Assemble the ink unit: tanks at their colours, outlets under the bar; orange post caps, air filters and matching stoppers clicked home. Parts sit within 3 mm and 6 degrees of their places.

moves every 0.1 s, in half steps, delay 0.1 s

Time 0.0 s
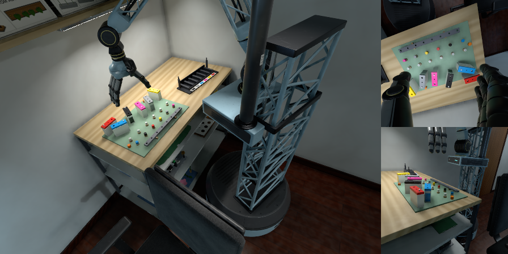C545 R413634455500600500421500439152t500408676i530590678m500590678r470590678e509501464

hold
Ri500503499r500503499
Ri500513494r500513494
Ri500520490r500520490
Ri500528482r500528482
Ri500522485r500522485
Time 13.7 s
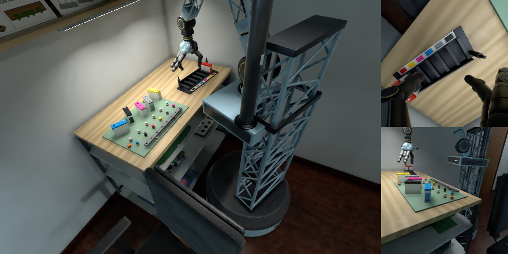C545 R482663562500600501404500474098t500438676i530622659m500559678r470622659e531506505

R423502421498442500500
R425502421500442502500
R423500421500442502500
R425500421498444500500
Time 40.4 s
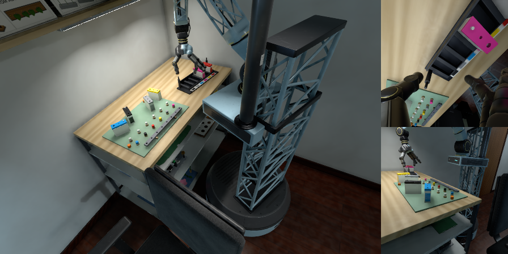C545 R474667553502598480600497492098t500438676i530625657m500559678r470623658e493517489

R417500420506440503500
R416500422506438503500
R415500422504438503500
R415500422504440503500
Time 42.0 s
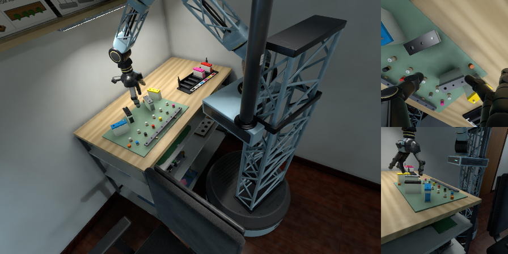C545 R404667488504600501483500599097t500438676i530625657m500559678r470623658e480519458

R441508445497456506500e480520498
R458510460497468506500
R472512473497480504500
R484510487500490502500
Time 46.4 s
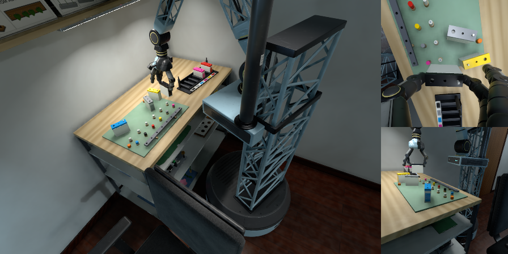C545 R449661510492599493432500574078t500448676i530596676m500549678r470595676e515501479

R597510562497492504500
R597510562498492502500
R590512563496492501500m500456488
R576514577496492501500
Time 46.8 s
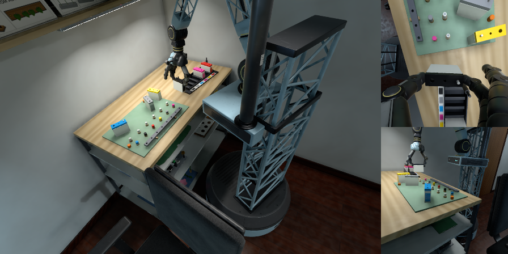C545 R469663523490599490428500569078t500448676i530595676m500549678r470595676e525500487

R555516589498494502500
R523516587
R496514577500498500500
R483510558
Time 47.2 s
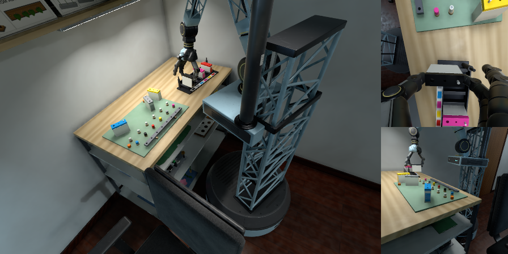C545 R480667540489599487425500566078t500448676i530595676m500549678r470595676e530503499

R485506540
R490504523
R494502511
R497500506
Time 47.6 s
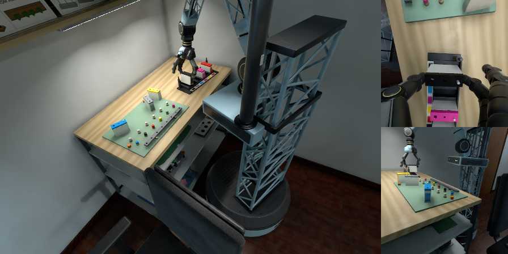C545 R478668550489599487424501565078t500448676i530595676m500549678r470595676e527507505

hold
hold
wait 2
R500502500500500502500
R500506502501500504500
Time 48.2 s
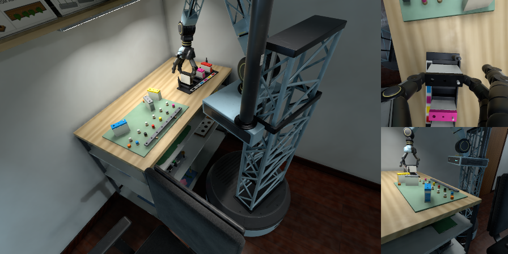C545 R477669550489599487424500565078t500448676i530595676m500549678r470595676e527507505

R499510504
R497512504
R498512502
R500510502
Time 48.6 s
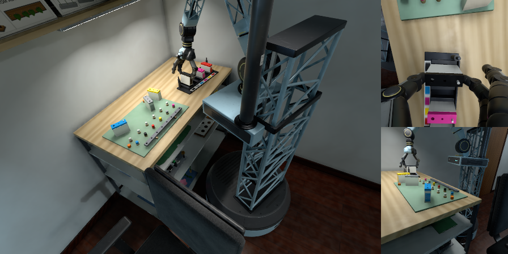C545 R477671551488598488424498565078t500448676i530595676m500549678r470595676e527508507

R503504505
R505502505
R502506500507502495500
R495512493512502490500
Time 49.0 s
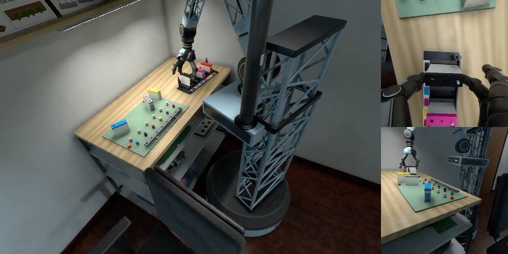C545 R477672552488598488424499565078t500448676i530595676m500549678r470595676e527509508

R488516486514500488500
R490518486514500488500
R494514491512500490500
R493506493510500492500
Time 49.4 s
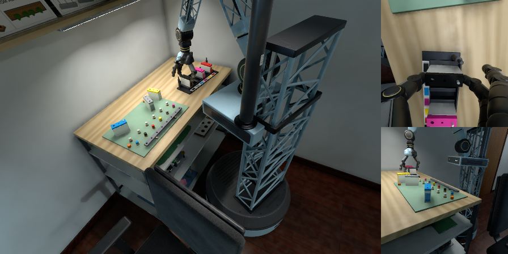C545 R476675550495600496425498566078t500448676i530595676m500549678r470595676e518509503

R497502495
hold
hold
hold
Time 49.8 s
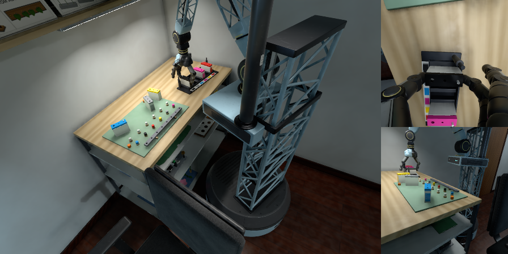C545 R475676549498600501425498566078t500448676i530595676m500549678r470595676e514509500

R500502500t500523497m500466493
Rt500508499m500488499
R500502500t500499500m500500501
Rm500501500
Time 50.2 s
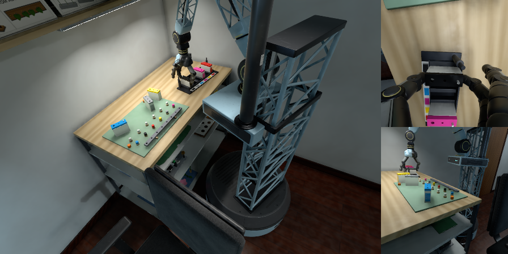C545 R475677549498600501425498566079t500447676i530595676m500550678r470595676e514509500

Rt500499500
Rm500500499
Rt500498501m500501500
hold
R500498500500498500500t500492500i500524486m500509501r500521487
R500488500500496500500t500494499m500508500
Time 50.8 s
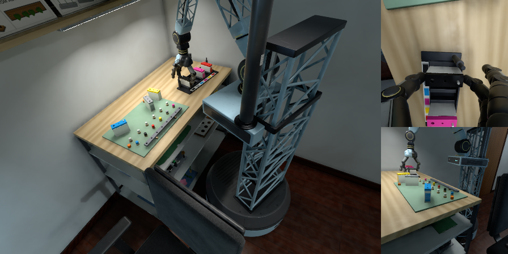C545 R475677549498600501425498566086t500444677i530595676m500553678r470595676e514510500

R498474500500492500500i500521487m500506500r500519488
R487454494500484500500i500513490r500513491
R468444484500480498500i500508493
R441458469500482498500r500507495
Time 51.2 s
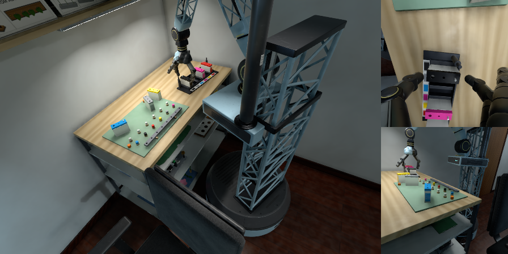C545 R473670548498600501419498559098t500438676i530621660m500560678r470619662e517507497

R416480458500488498500r500505496
R407498453498492498500i500504496
R403502450498494500500i500503497
R405502450500494500500e447518476
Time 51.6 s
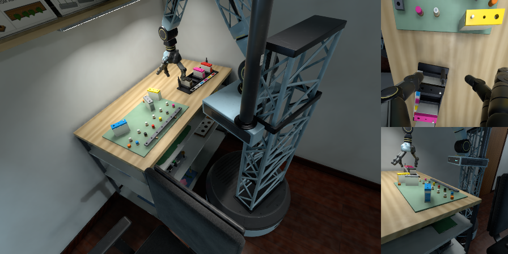C545 R456666539500600500415500552098t500438676i530621660m500560678r470624657e512506491

R405502450500494500500i500503497
R403504450500494500500i500503497
R407504455500494500500
R420506459i500503497
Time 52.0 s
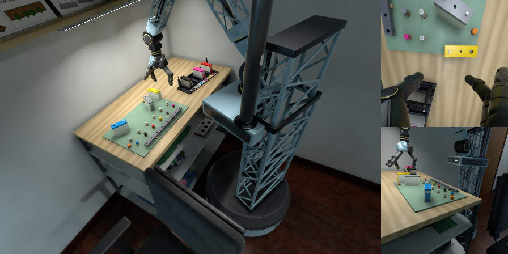C545 R436667529500600500413500548098t500438676i530620661m500560678r470625657e501510486

R433508466500496502500i500503497
R453510477
R470512486500498500500i500503497
R485512491i500503497
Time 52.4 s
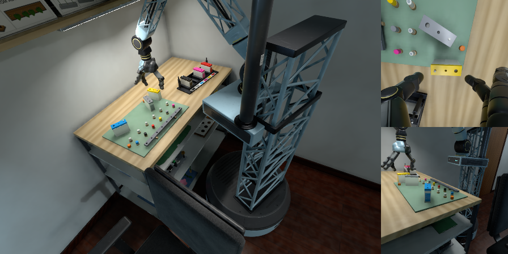C545 R423669523500600500411500546098t500438676i530618663m500560678r470625657e493515484

R493508495i500503497
R498502500500500502500
Ri500505496
Ri500506495
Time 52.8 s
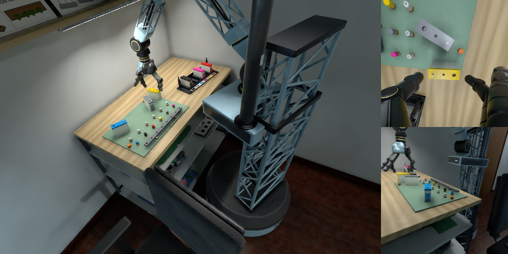C545 R422670522500600500411500546098t500438676i530615665m500560678r470625657e491516484

hold
Ri500505496
Ri500505496
Ri500505496
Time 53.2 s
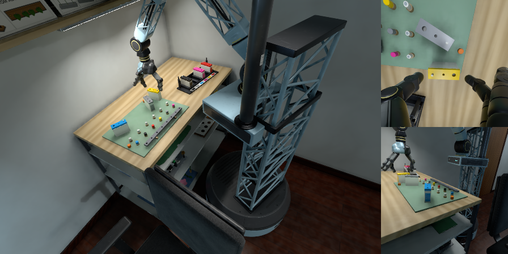C545 R422670522500600500411500546098t500438676i530620661m500560678r470625657e491516484

Ri500503497
R500500500
R500506500
R500514500
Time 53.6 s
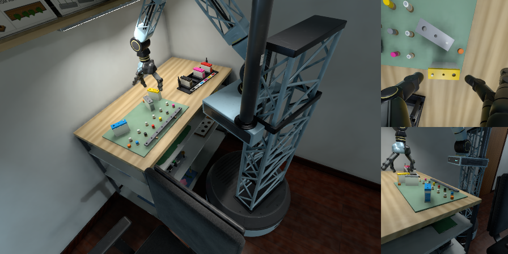C545 R422670522500600500411500546098t500438676i530624658m500560678r470625657e491516484

R500526500
R502532500t500502500m500499500
R502530500t500505500m500495500
R500520502t500508500m500492500
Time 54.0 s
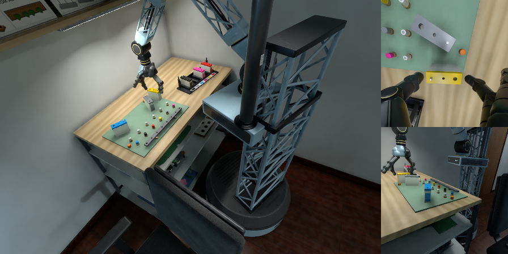C545 R422676522500600500411500546097t500439676i530624657m500559678r470625657e489519485

R500510500500498500500t500505500m500496500
Rt500506500i500498502m500490499r500499501
Rt500515499i500493506m500476497r500496504
Rt500525497m500462492r500492507
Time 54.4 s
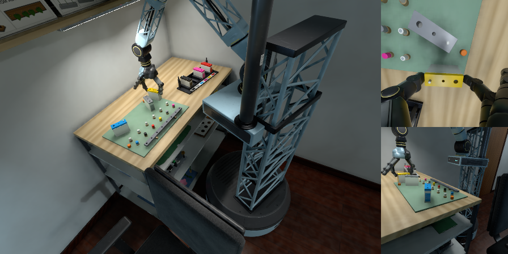C545 R422678522501600500411500545083t500445676i530624658m500551678r470625657e487520486

Ri500492506m500466493r500491507
Rt500525497i500492506r500492507
R500496500500502500500t500519498i500492506m500475496r500492506
R500486500500504500500t500516499i500492505m500479497r500492505
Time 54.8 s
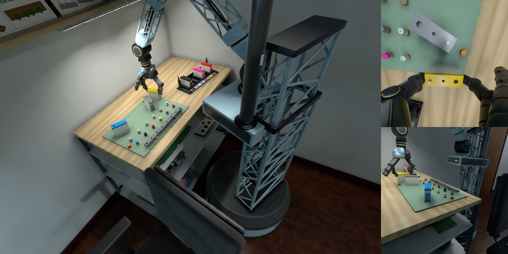C545 R422678522501600500411500545078t500447676i530614665m500548678r470615665e487520486

R500470500500510500500t500514499i500492505m500481498r500492505
R502444500500518500500t500513499i500492505m500483498r500493504
R506420503500530500500i500492505r500492504
R516408513502546500500t500512499i500492504r500493504
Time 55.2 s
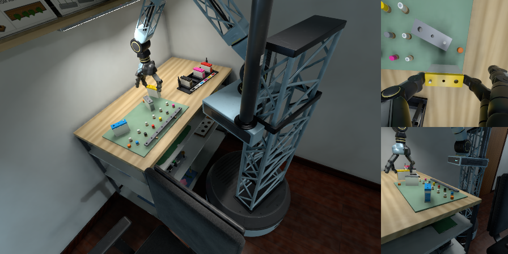C545 R422669522500600500416500554079t500447676i530605672m500549678r470606671e490517484

R531412522502560498500i500495502r500493504
R549440535501568496500t500513499i500497501r500494503
R561466544501572496500i500496502r500496502
R568488551501572496500
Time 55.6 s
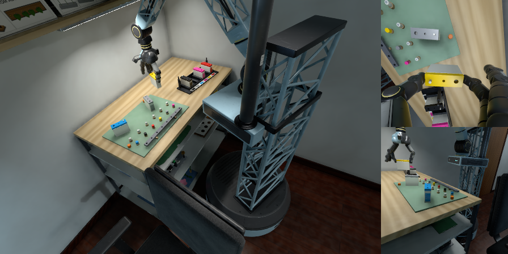C545 R430654528502600501447500585079t500447676i530598675m500549678r470597675e499509477

R568492551501572496500r500498501
R570496551501572494500
R570498551501572494500
R570496551501572494500t500514499m500478497r500499500
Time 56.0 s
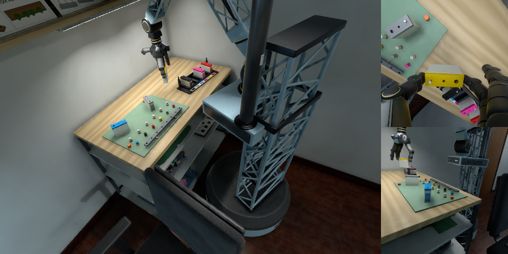C545 R444653538504600500499500600079t500447676i530595677m500550678r470595676e501507476

R572496552499572496500t500522497i500502499m500467493r500502499
R572496552499572496500t500530495m500457489r500502499
R572496552499572496500i500501499m500456488r500501499e494506509
R570496551499572496500r500499500
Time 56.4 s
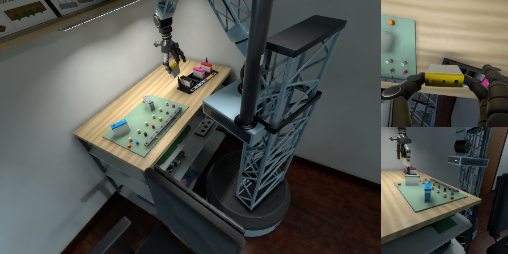C545 R459652549506600496550501587078t500448676i530596676m500549678r470596676e503507478

R570496551497572495500i500499500
R572496554497572495500m500456488
R572496554496572497500
R572496552496572497500
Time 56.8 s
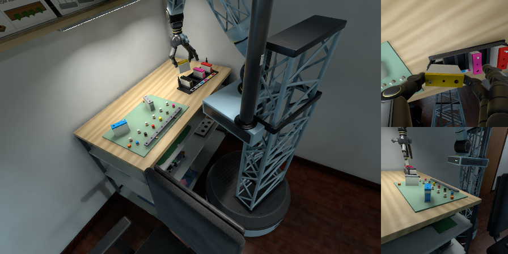C545 R474651560505599490587500549078t500448676i530595676m500549678r470595676e502509482

R574496552496572497500
R572496552496572497500
R572496552496572499500
R572496552498570500500
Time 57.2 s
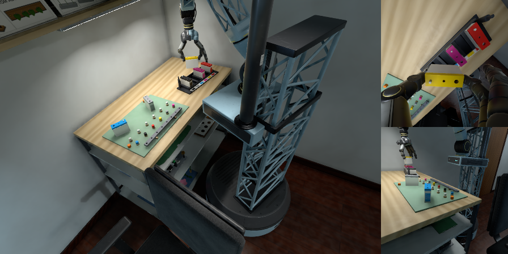C545 R489651570500599486600500497078t500448676i530595676m500549678r470595676e502511489

R572500552498570502500
R570518549498570502500
R565542546498564502500
R543562530498542502500
